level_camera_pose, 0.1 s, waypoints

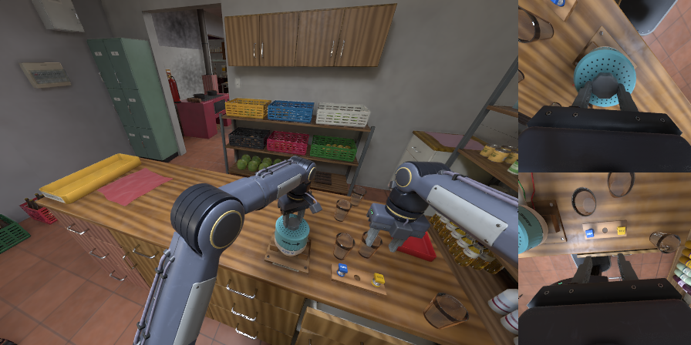R 340 429 298, 0 100 0, 95 0 -30, 47. L 121 489 431, 0 100 1, -94 0 -35, 46. Base. Camera 665, 0 54 84, 100 0 0
R585607325500600500595500470047 L530622358500600501406500465046 B500500500

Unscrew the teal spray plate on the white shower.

R585607325500600500596500471047 L530622357500600500434500425036
